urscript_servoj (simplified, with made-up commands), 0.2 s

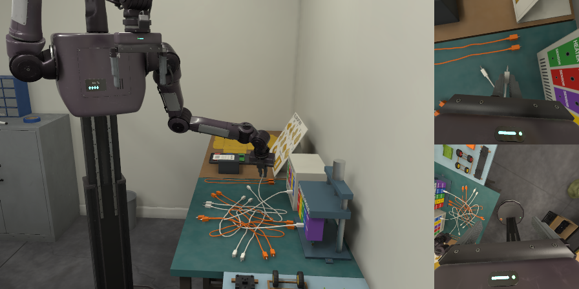R joints 161 -5 -137 92 -26 69 -162, 442 36 591, 0 0 -100, 0 -100 0, 110. L joints -24 16 60 81 -21 -75 99, 90 683 90, -28 29 -91, 72 69 0, 11. Torso joints 921. Base. Camera 1366 -211 706, -85 44 -29, 45 89 0
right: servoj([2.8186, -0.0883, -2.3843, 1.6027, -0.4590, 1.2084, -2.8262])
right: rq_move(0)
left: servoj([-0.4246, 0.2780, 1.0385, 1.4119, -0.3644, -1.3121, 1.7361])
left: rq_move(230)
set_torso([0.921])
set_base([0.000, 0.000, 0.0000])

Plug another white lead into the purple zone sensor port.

left: servoj([-0.4837, 0.2873, 1.0234, 1.4655, -0.4951, -1.1700, 1.5685])
left: rq_move(255)
set_base([0.000, 0.000, 0.0001])
